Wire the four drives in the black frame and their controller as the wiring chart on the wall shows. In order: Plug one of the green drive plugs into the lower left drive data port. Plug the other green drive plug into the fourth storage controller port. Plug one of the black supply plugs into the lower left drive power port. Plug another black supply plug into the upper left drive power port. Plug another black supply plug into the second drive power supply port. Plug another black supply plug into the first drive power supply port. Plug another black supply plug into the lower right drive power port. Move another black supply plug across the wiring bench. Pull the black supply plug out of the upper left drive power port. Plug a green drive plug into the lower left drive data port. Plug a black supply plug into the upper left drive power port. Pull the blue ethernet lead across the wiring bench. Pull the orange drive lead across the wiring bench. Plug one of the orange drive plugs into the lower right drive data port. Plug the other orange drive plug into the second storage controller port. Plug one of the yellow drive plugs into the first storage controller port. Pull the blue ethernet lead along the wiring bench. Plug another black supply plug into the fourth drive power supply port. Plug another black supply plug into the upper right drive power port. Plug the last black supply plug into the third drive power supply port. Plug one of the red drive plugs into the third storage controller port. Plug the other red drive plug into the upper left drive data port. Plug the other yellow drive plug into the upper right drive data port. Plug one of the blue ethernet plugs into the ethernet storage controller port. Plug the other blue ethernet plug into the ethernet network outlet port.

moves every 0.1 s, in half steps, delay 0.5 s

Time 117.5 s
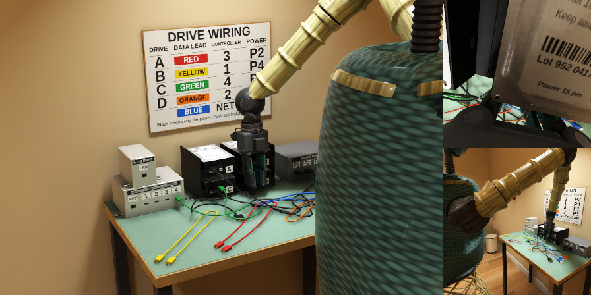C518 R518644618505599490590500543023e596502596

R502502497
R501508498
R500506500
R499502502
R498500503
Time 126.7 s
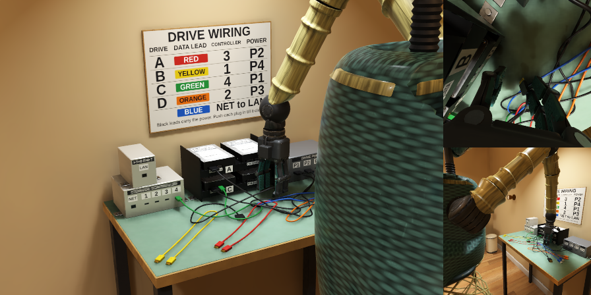C518 R530647614497600497573500432054e583486581

hold
hold
hold
hold
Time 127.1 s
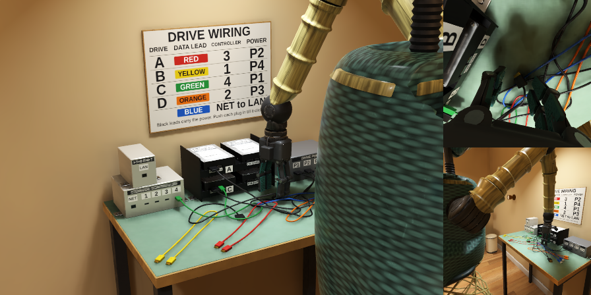C518 R531647609497600497574500432054e582484578

hold
hold
R499488497498488503500
R501476496495476504500
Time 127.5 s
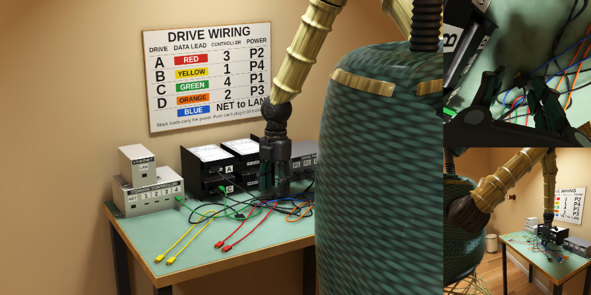C518 R531647610497600497573500432054e582484579

R504476493491460506500
R502482489490448505500e582522542
R502490489490444505500
R502492489488442504500
R503494488489440502500
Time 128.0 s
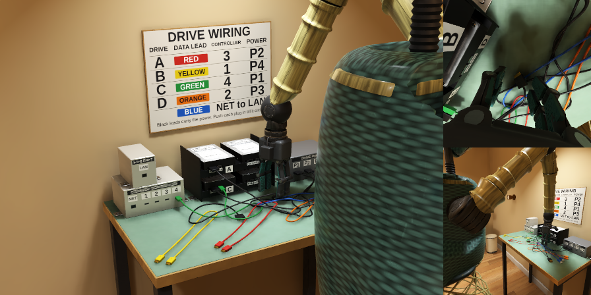C518 R531646609496600496576500435054e584484579

R505496489490442501500
R502498489490450501500e529534529
R501498491491460499500e521530523
R502500494494472498500
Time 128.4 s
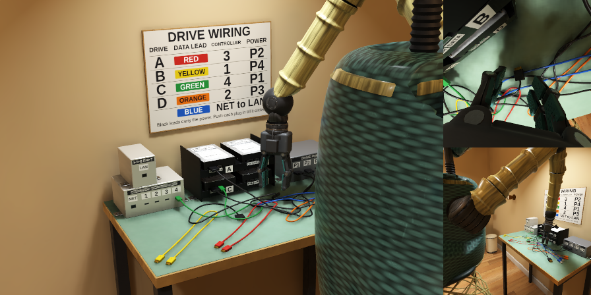C518 R532642608495599488594500465054e599487586

R501500496496482499500
hold
R500498500500496500500
hold
